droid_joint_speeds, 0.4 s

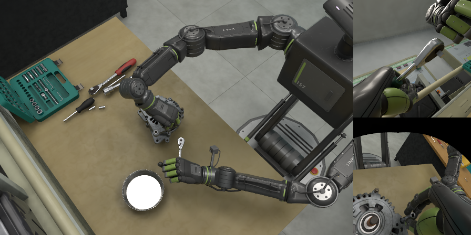R joints 89 37 -78 51 118 -108 -103, 527 -270 898, 1 0 -100, -56 83 -1, 2, tips 15 40 124, 24 57 125, 6 57 124, -10 42 56, -22 42 51. L joints 70 7 -91 64 104 34 -36, 665 -146 913, 74 -58 -34, -22 28 -94, 0, tips 26 -67 106, 21 -44 62, 5 -40 64, -10 -36 59, -18 -33 50. Torso joints 301. Camera 855 181 1968, -30 -37 -88, -76 65 -1

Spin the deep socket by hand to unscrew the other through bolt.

[-0.01, 0.05, 0.02, 0.07, 0.01, 0.07, 0.13, 0.98, -0.005, -0.023, 0.008, 0.003, 0.014, 0.004, 0.000, 0.012, 0.004, 0.000, 0.000, 0.000, 0.000, 0.000, 0.000, 0.00, 0.00, 0.00, 0.00, 0.00, 0.00, 0.00, 1.00, 0.000, 0.000, 0.000, 0.000, 0.000, 0.000, 0.000, 0.000, 0.000, 0.000, 0.000, 0.000, 0.000, 0.000, 0.000, 0.000]
